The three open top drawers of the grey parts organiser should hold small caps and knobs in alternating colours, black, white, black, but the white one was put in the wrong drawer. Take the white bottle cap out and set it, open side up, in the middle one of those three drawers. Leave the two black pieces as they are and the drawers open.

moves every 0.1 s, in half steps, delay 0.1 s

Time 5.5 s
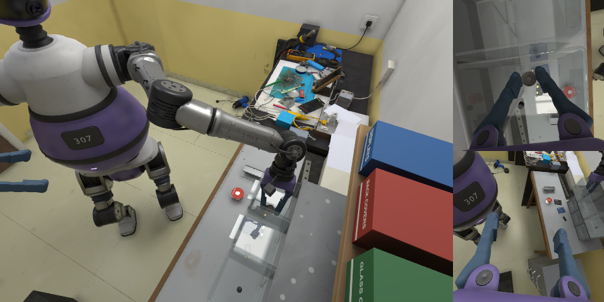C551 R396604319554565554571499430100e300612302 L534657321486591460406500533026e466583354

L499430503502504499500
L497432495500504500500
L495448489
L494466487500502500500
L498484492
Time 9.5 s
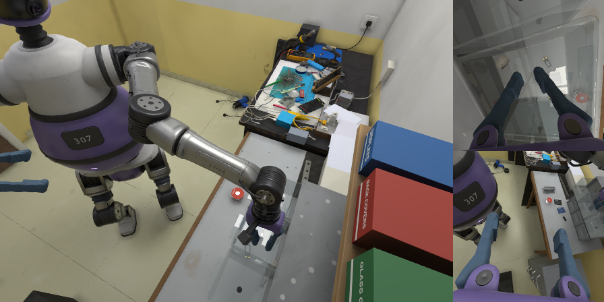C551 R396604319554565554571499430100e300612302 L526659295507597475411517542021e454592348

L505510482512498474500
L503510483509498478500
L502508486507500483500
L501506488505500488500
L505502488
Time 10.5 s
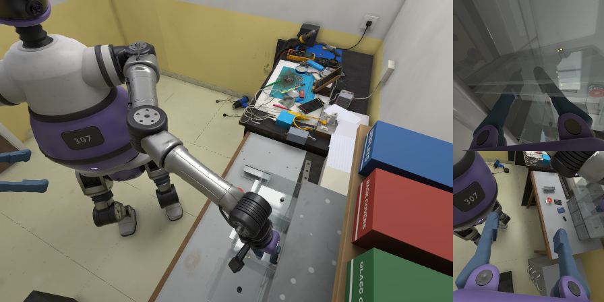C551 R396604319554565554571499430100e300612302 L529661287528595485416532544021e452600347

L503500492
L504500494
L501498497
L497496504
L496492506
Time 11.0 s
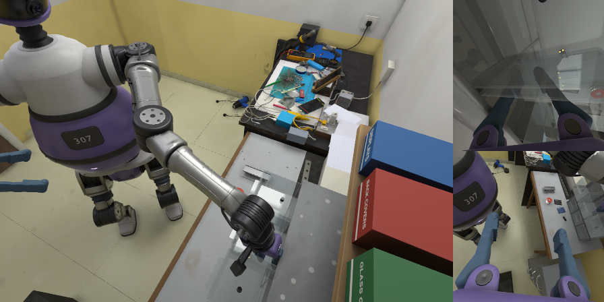C551 R396604319554565554571499430100e300612302 L530661286528595485416532544021e454600347

L496492506
L496494506
L497496504
L498496501
hold
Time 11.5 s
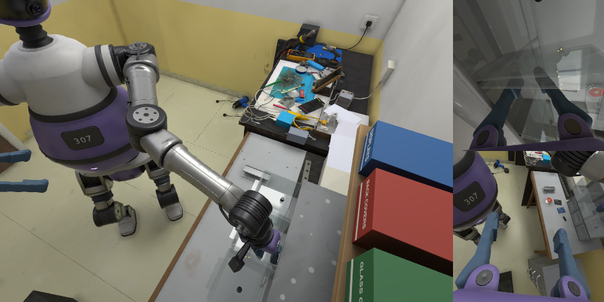C551 R396604319554565554571499430100e300612302 L529660287528595485416532544021e452599347

hold
hold
L497500504499496498518
L496498506496490500500
L496496506493484504500
L498496510491478504500
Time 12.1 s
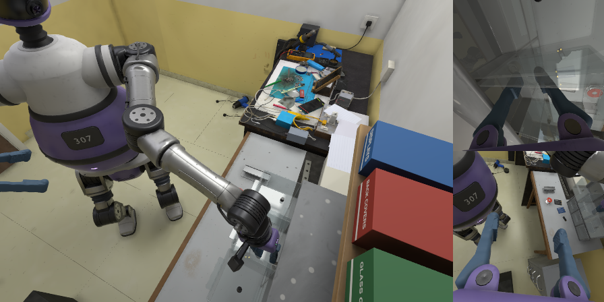C551 R396604319554565554571499430100e300612302 L528659288529594484414533539038e449598346

L498496510490472503500
L498494510488468503500
L502494508487466504500
L505496506487466504500
L509498505487466504500
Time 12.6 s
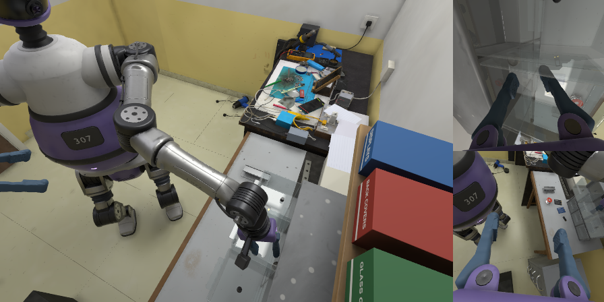C551 R396604319554565554571499430100e300612302 L528658291530594483406532512039e446597345

L510498502486466503500
L510498502487466502500
L509500500488466503500
L510502497487466504500
L510502497487466504500
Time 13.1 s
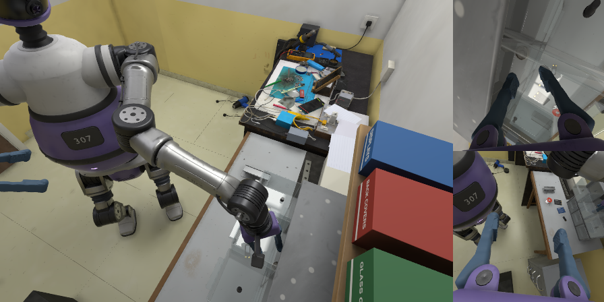C551 R396604319554565554571499430100e300612302 L531657291533592481408528474039e446598345

L510502497487468504500
L510502497487468504500
L509502496487466504500
L509502496487466504500
L509504496488468503500
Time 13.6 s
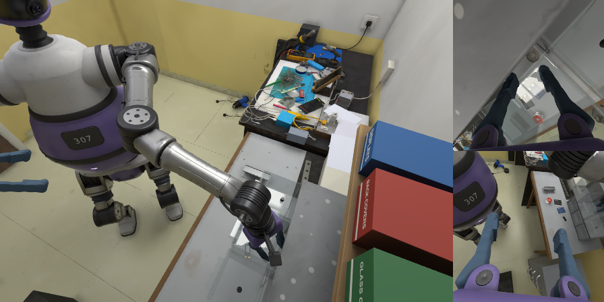C551 R396604319554565554571499430100e300612302 L533658290535591480419519445039e447599345

L509504496487468502500
L509504496486466503500
L509504496487466504500
L512504497487468504500
L511506495488472503500
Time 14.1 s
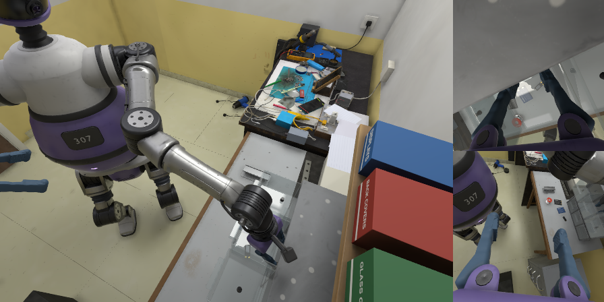C551 R396604319554565554571499430100e300612302 L536659289539590481440509420039e449601346

L508504494490476503500
L507504496494482501500
L507504496496490500500
L506506495
L505510497
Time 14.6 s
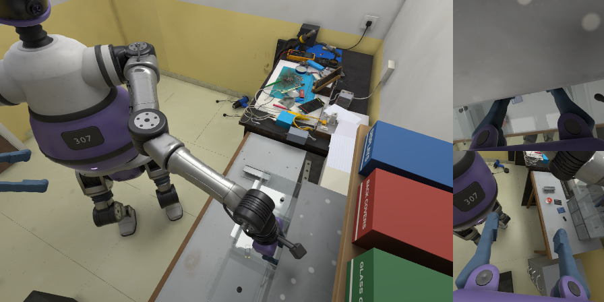C551 R396604319554565554571499430100e300612302 L538660288541589481457501410039e452603347

L503512501
L503512505
L502512513
L501512520503500501500
L501512524
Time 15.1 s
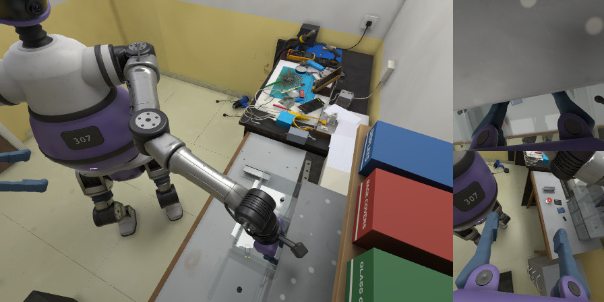C551 R395604319554565554571499430100e300612302 L539660288541589480457499410040e452603347

L499512525
L492510524
L487504520
L486496518
L486498516
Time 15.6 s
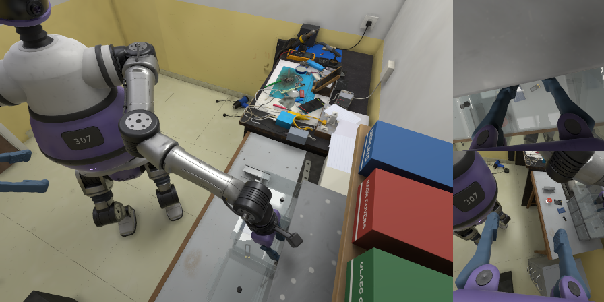C551 R396604319554565554571499430100e300613302 L537662294540589481457500410039e446602345

L488500512
L492496506
L496490502
L495490494500504500500
L492492488499510498500
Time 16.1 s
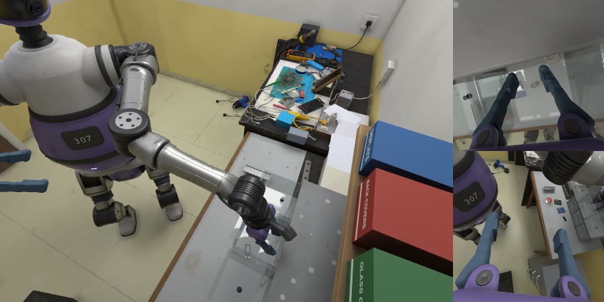C551 R396604319554565554571499430100e300612302 L535660297541589481457500410039e442601344

L489492483499516498500
L489490481499520498500
L491492487499516498500
L496494491499508498500
L497496495499506498500
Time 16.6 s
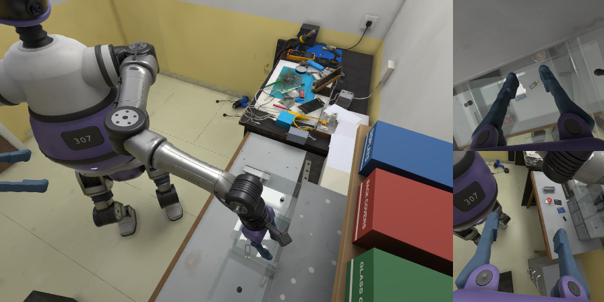C551 R396604319554565554571499430100e300612302 L532658293539589475445501416039e440599344

L497498495
L498498496500502500500
L499500498500502500500
L500500500
hold
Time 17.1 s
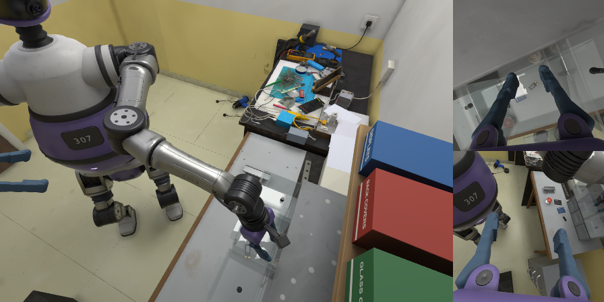C551 R396604319554565554571499430100e300612302 L531657292539588473442501418039e440598344

hold
L505500497500496500500
L512502497500492500500
L519502493500488500500
L522502491500484500500
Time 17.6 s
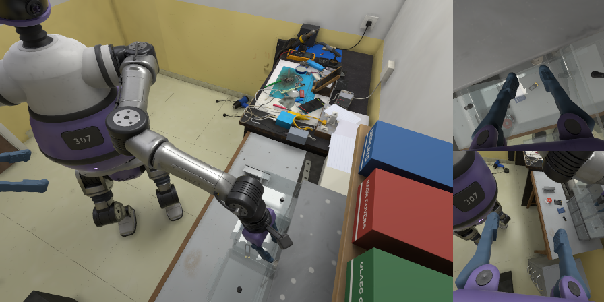C551 R396604319554565554571499430100e300612302 L533658291540588475446501416039e441599344

L522504491500484500500
L522506491502484499500
L519506493502488499500
L513506494499494498500
L507508496
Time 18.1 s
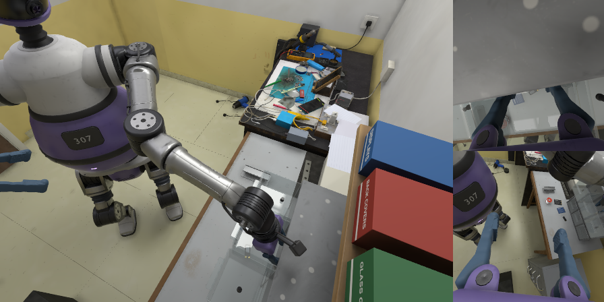C551 R396604319554565554571499430100e300612302 L539659289543588481457502410039e450602346

L504510498
L502512499500500500500
L499512498
L500508500
L500504500
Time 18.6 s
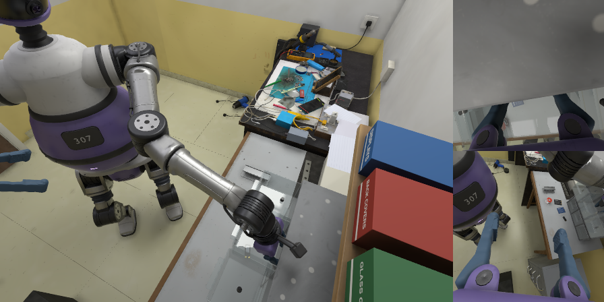C551 R396604319554565554571499430100e300612302 L540661288544588481458501409039e452604347

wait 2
L499504503
L499504507
L497504513
L497504517
L496504520
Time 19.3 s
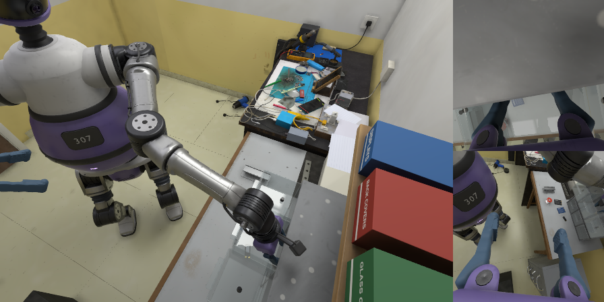C551 R396604319554565554571499430100e300613302 L539661290544588481458501409039e450604346

L495504522
L496504520
L498504514
L500496509
L498490505
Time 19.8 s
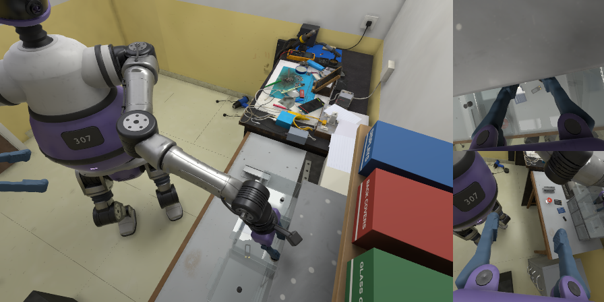C551 R396604319554565554571499430100e300612302 L538661294544588481458501409039e446603345

L492488497500502500500
L483490493500506500500
Re500500500 L477492489498510501500e483482497
L474492488498512501500
L480492490500510500500
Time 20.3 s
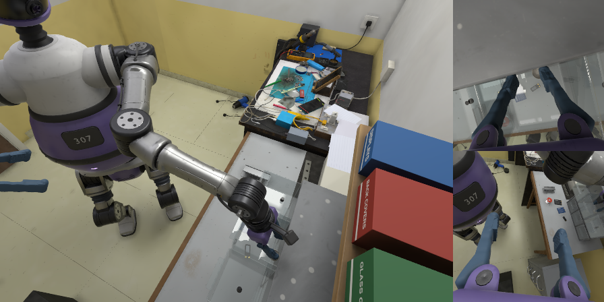C551 R396604319554565554571499430100e300612302 L535659294542588479454500411039e443600344

L485496492501508502500
L492498497
L495498498500502500500
L495498498
hold
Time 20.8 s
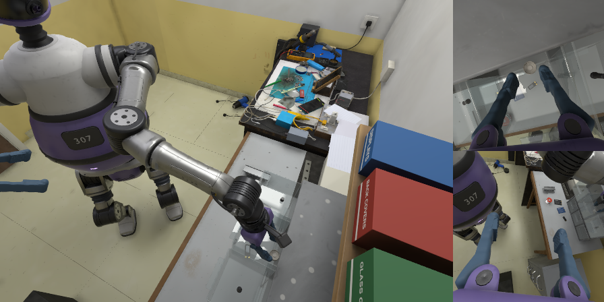C551 R396604319554565554571499430100e300613302 L531657292540588476448500414039e440598344

hold
hold
L506510495499504503500
L511518490501508502500
L514522488502510504500
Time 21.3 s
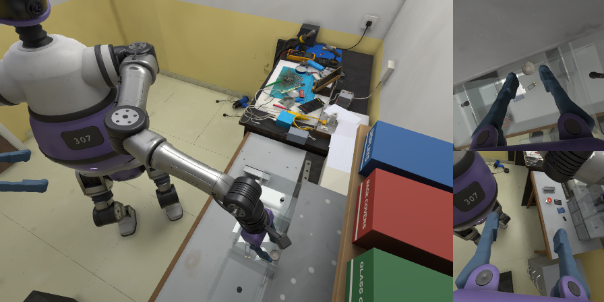C551 R396604319554565554571499430100e300613302 L532658291539589475447500415039e441598344

L514520487502510504500
L512516492502508504500
L508512494
L505506496500502500500
hold
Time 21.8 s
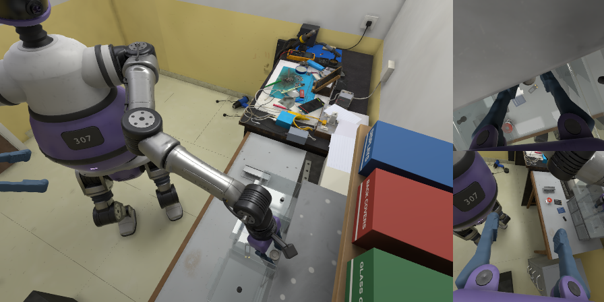C551 R396604319554565554571499430100e300613302 L535663288535590474441500419039e449601346

hold
L498500501500500500482
hold
L500500500
hold
hold
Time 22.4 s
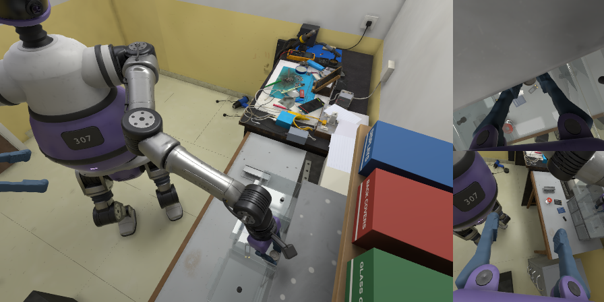C551 R396604319554565554571499430100e300613302 L535663288535590474441500419026e449601346

hold
L500498500
L495492504500498500500
L491484509500496500500
L486482512500494500500
L486486512500492500500
L493492508
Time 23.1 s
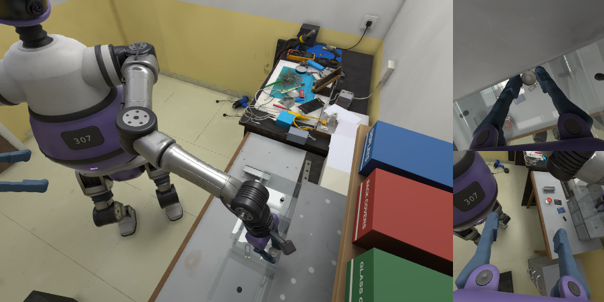C551 R396604319554565554571499430100e300613302 L533660290536590475444500417026e444599345

hold
hold
L500502500
hold
hold
L492498506500496500500
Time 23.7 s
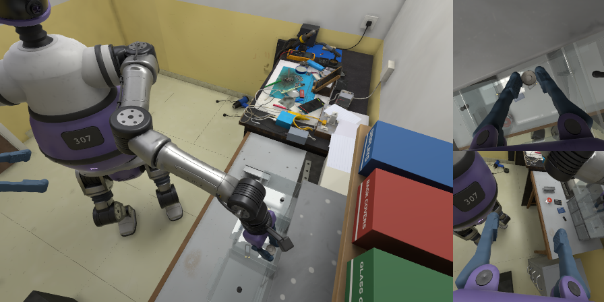C551 R396604319554565554571499430100e300613302 L532660291537590476445500417026e443599345

L485498514500492500500
L477502520500488500500
L472510525501484502500
L474514524501486502500
L480514519502490499500
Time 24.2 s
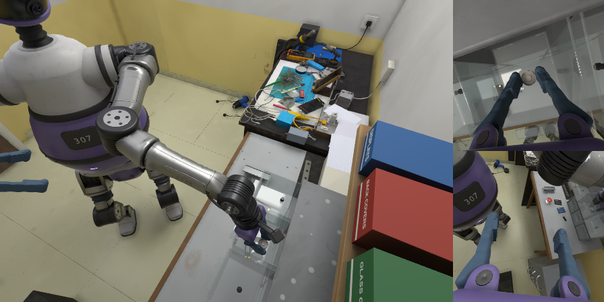C551 R396604319554565554571499430100e300613302 L527661296538590479454499411026e436599344

L487512511502494499500
L492508506
hold
L498502501
hold
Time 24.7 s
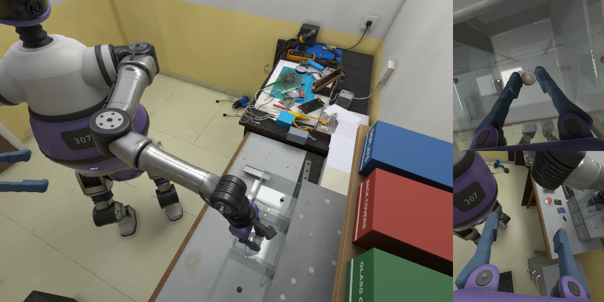C551 R396604319554565554571499430100e300613302 L524663299539590481457500410026e431600343

hold
L500500500498500501511
hold
hold
hold
L500496500
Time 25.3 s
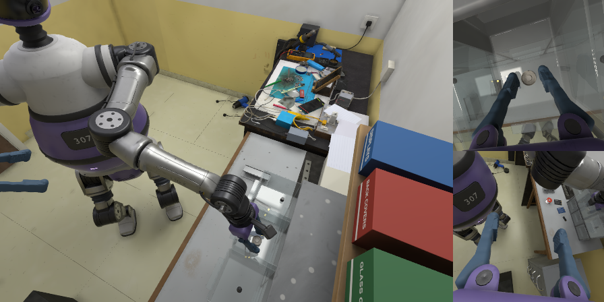C551 R396604319554565554571499430100e300613302 L524663298539590481457499410037e431600343

L498486501499500498500
L496472502495502498500
L494454505487504497500e482430504
L489442510482506495500e486382512
L479430512479508493500e485362525
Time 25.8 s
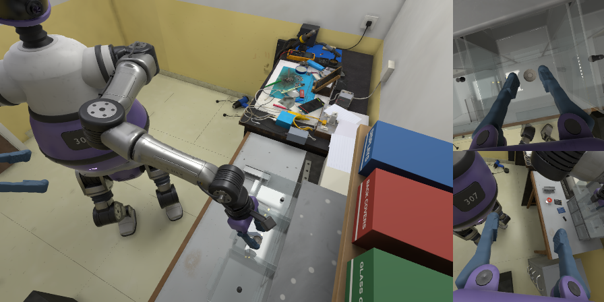C551 R396604319554565554571499430100e300613302 L523655299540588474455494411037e429592344

L476430514476510492500e483378533
L483454511482506495500e494416529
L494484505495502498500e511452519
L501500502500500500508e518468514
L493478508490504498500e506454522
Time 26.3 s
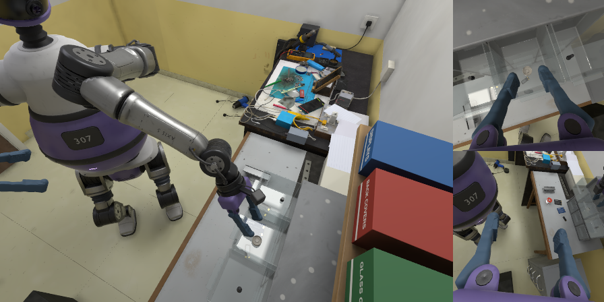C551 R396604319554565554571499430100e300613302 L519643302543581459450484415037e427565350

L478446518479508493500e485436534
L480448519481506494500e489444532
L493478508492504497500e509464522
Le524472517
L495490504496502500539e512470521
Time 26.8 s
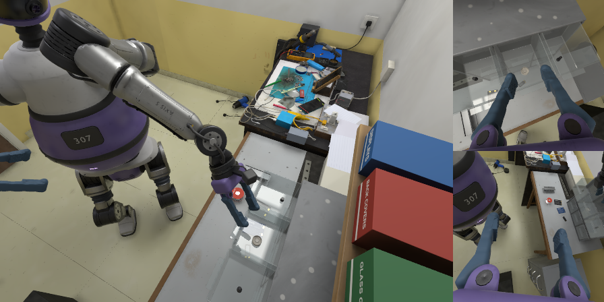C551 R396604319554565554571499430100e300613302 L516635305544574448445476420045e429551358

L479462517487504497500e487464529
L472452525486506494540e470470526
L478464520489504496540
L489482510495502498536
L497494504
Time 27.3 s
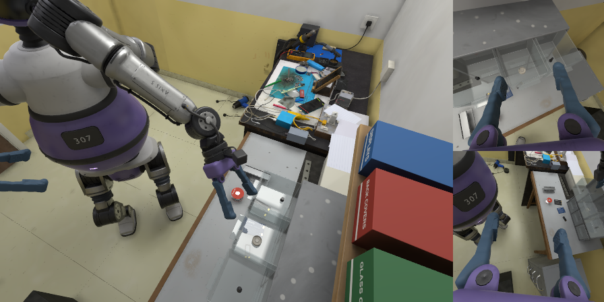C551 R396604319554565554571499430100e300613302 L511627309544567440442471424091e424545363

hold
hold
hold
hold
hold
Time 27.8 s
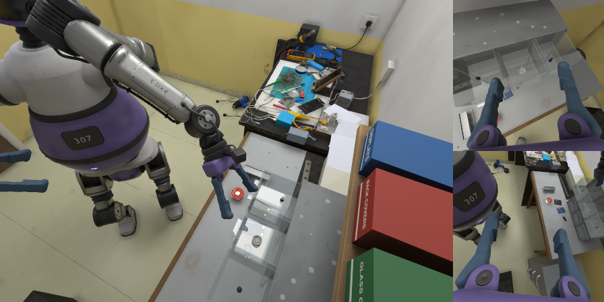C551 R396604319554565554571499430100e300613302 L511626309544567440442471424100e423544364

hold
hold
hold
hold
hold
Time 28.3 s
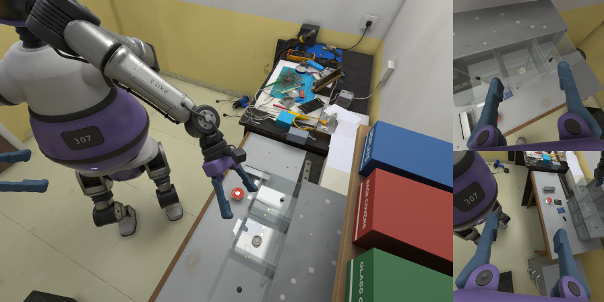C551 R396604319554565554571499430100e300613302 L511626309544567440442471424100e423544364

done
